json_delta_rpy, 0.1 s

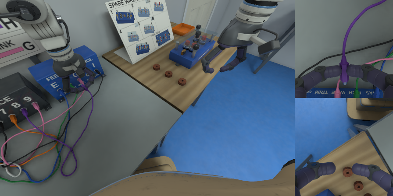R 349 -282 174, 0 1 -100, 0 100 1, 23, tips 0 -20 130, 0 19 131. L 447 176 76, 0 0 -100, -65 76 0, 6, tips 0 12 130, 0 -11 131. Base. Camera 110 -15 414, 59 -11 -80, -18 -98 0

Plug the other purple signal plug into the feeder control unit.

{"right": {"position": {"x": -0.5, "y": 0.1, "z": 0.2}}, "left": {"position": {"x": -0.4, "y": 0.1, "z": 0.2}, "grip": 0.00}, "base": {"forward": 2.5, "left": -8.5, "turn_left": -1.4}}
